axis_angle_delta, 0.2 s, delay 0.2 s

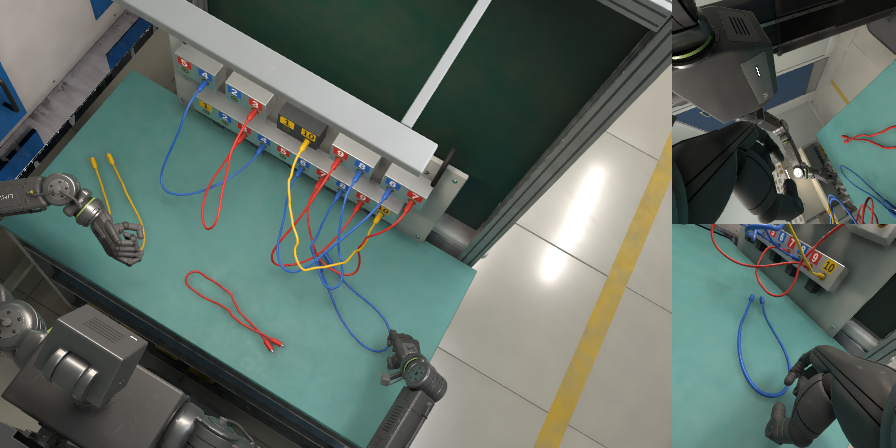R 486 -440 33, -10 19 -98, 88 47 0, 13, tips 14 21 90, 14 58 91, 6 37 62, -9 34 55, -18 33 50. L 355 133 255, 52 -75 -41, 82 57 0, 14, tips 14 -21 90, 14 -58 92, 5 -37 62, -8 -34 55, -18 -33 50. Base. Camera 16 -312 1710, 38 8 -92, 49 -86 13

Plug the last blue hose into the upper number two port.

right position: 0.0 1.2 -1.3; gripper: 1.4; thumb: 0.1 -0.1 0.0; index: 0.0 0.0 0.0; middle: 0.0 -0.1 0.0; ring: 0.0 0.0 0.0; little: 0.0 0.0 0.0
left position: 0.0 0.0 0.0; rotation: -0.52 0.83 -0.19 0.5; gripper: 1.4; thumb: 0.0 0.0 0.0; index: 0.0 0.0 0.0; middle: 0.0 0.0 0.0; ring: 0.0 0.0 0.0; little: 0.0 0.0 0.0
base: 0.0 0.0 0.0
